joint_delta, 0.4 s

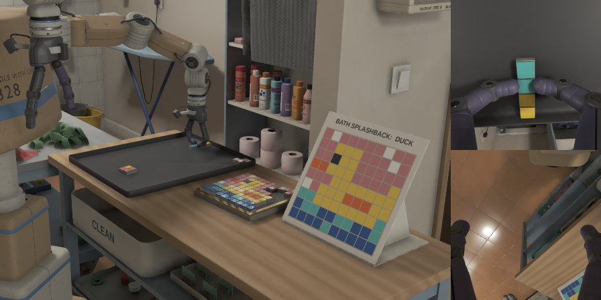R joints 154 30 -126 108 -76 50 67, 336 -268 357, 0 0 -100, 0 100 0, 126, tips 0 -74 146, 0 74 147. L joints 89 65 -120 58 -61 15 49, 341 617 11, 0 0 -100, -78 62 0, 13, tips 0 16 131, 0 -14 131. Torso joints 525. Base. Camera 987 -1349 688, -25 91 -32, 96 27 1

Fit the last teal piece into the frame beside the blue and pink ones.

Ri500500500 L528511504514470491499487t500497497i500508497 B500500500
